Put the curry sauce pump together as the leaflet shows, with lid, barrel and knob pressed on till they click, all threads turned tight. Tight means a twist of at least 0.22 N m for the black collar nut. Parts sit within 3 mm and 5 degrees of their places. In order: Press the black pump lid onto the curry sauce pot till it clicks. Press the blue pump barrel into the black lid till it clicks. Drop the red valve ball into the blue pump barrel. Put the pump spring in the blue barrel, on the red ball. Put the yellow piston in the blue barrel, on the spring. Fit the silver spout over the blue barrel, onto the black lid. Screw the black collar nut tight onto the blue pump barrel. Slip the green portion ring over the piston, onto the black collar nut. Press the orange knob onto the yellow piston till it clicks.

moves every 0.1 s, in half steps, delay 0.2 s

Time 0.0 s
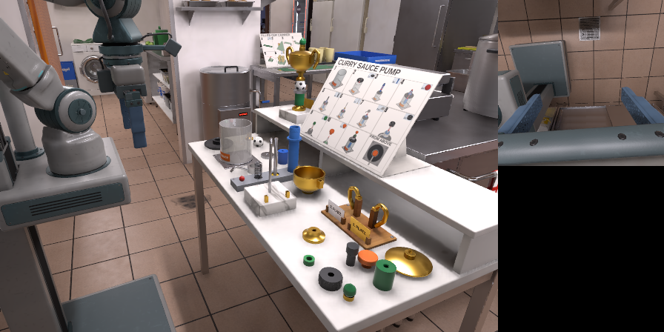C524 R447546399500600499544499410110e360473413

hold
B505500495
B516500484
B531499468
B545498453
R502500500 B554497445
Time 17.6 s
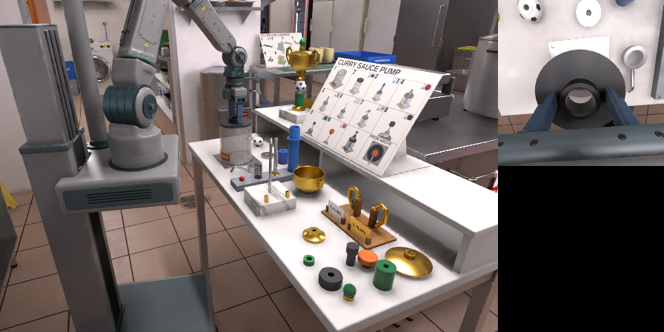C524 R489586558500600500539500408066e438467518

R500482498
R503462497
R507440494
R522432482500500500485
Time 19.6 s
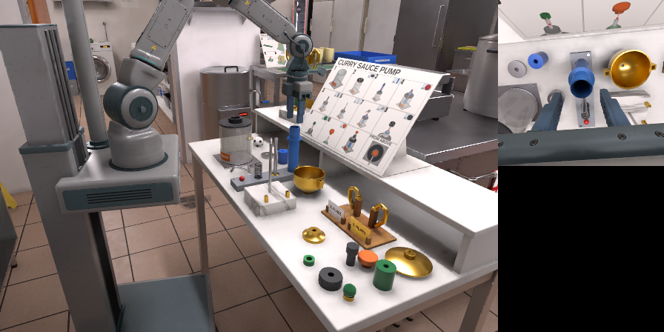C524 R540575518500600500540500408051e465472509

hold
hold
R499510504
R497520505e503508514
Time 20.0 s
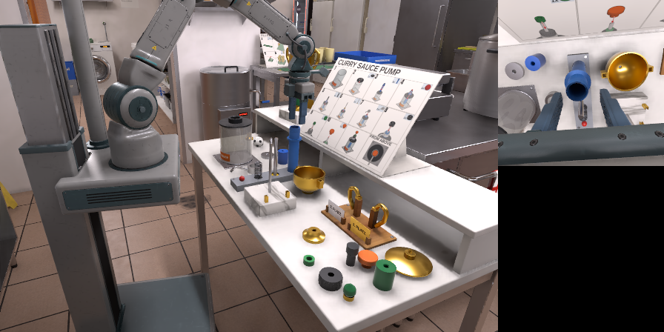C524 R540575518500600500540500408051e465472509

R495532505
R495538505
R499542502
R500542502
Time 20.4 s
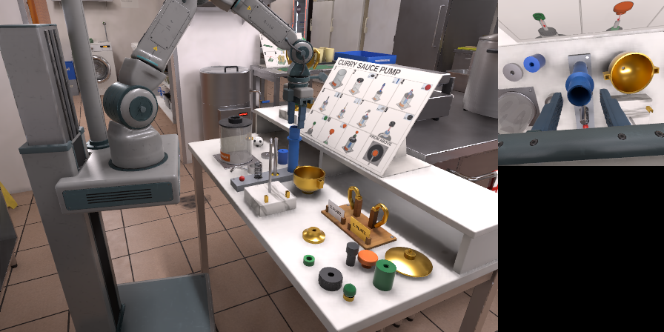C524 R540581519500600500540500408051e466475511

R500534500
R500522498
R500510498
R500504500
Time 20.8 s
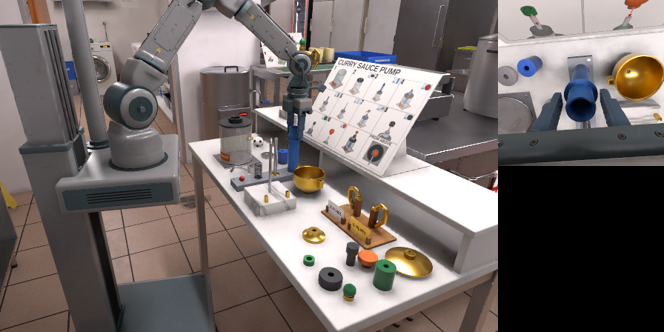C524 R540589519500600500540500408051e469477513

hold
R500500500500500500460
R500498500500500500460
R500498500500500500460
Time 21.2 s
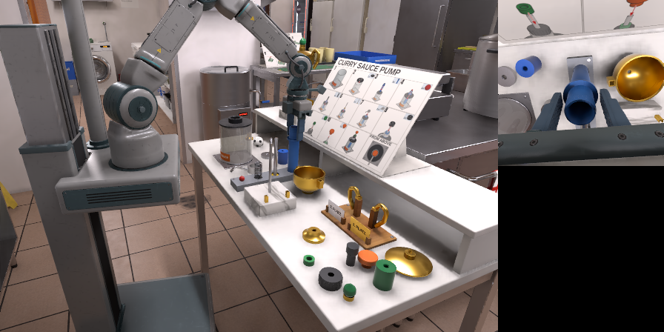C524 R540589519500600500540500408050e470478513

R500498500500500500490
R500500500500500500490
R500500500500500500490
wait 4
R500486500
R500470500
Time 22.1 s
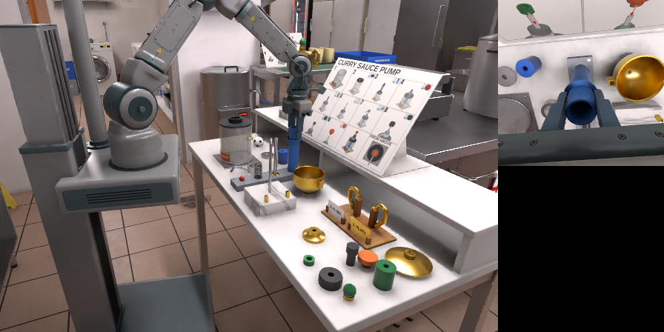C524 R540589519500600500540500408035e470478513

R498452500
R495438503
R482422512
R469414524
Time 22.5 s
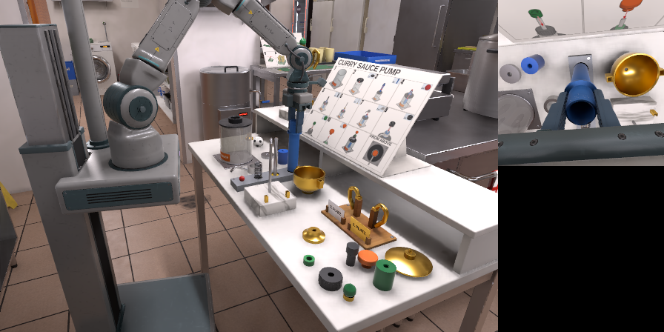C524 R539580520500600500540500408035e465474511

R457416533
R450420539
R444426542e439472484
R441430545
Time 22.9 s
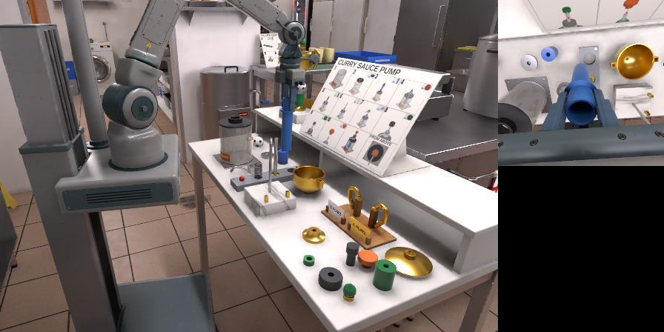C524 R531562526500600500540500408035e453466506

R436436550
R432442551
R429450554
R425460557
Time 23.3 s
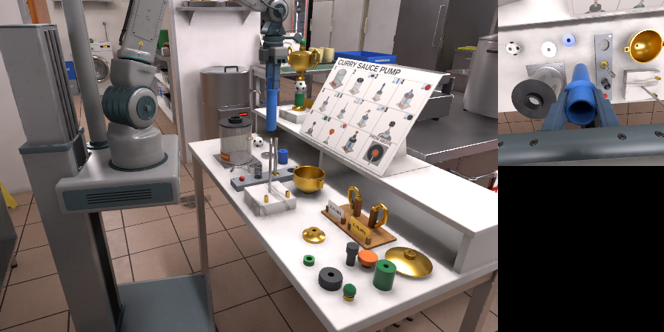C524 R517547537500600500540500408035e441461501

R424470560
R422480560
R423494558
R430506552
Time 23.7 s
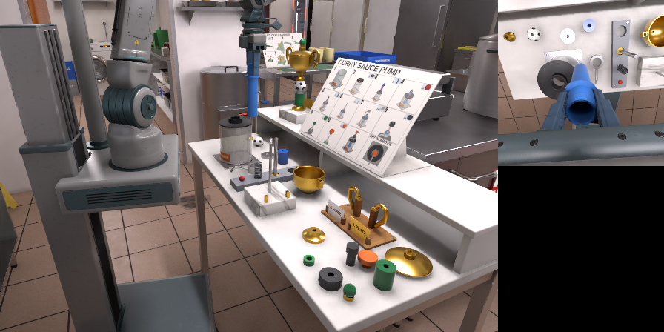C524 R500541549500600500540500408035e434458497

R450510539
R471508524
R488504511
R497502503
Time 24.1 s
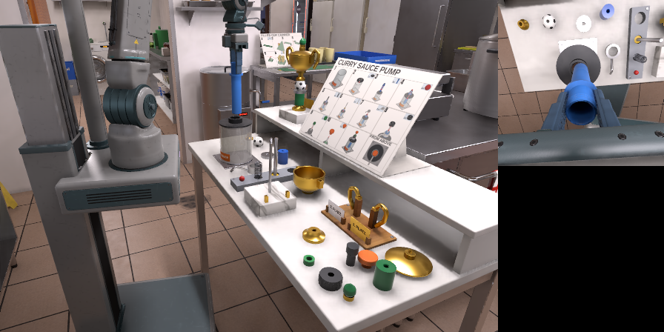C524 R489542558500600500540500408035e431458497

hold
hold
R502506500
R502514500
